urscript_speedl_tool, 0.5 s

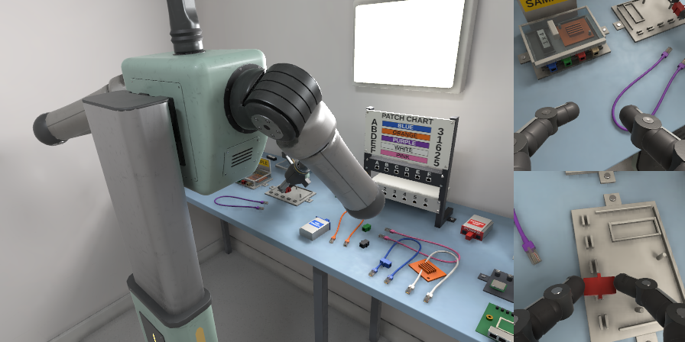R 65 599 1179, -31 76 57, 78 -13 61, 24, tips 0 -22 145, 23 89 140, 0 20 146, -23 89 140. L -256 495 1275, 69 70 19, 27 0 -96, 34, tips 0 27 145, 23 -100 131, 0 -25 147, -23 -100 131. Base. Camera 660, -4 40 91, 100 9 0

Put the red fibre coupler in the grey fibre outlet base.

speedl(in_tool([-0.006, -0.002, 0.043, 0.13, 0.02, -0.15]), a=5) # right
rq_move(237) # right
set_thumb([0.000, 0.000, 0.000]) # right
set_index([0.000, 0.000, 0.000]) # right
set_middle([0.000, 0.000, 0.000]) # right
set_ring([0.000, 0.000, 0.000]) # right
speedl(in_tool([0.000, 0.000, 0.000, 0.00, 0.00, 0.00]), a=5) # left
rq_move(186) # left
set_thumb([0.000, 0.000, 0.000]) # left
set_index([0.000, 0.000, 0.000]) # left
set_middle([0.000, 0.000, 0.000]) # left
set_ring([0.000, 0.000, 0.000]) # left
set_base([0.000, 0.000, 0.000])
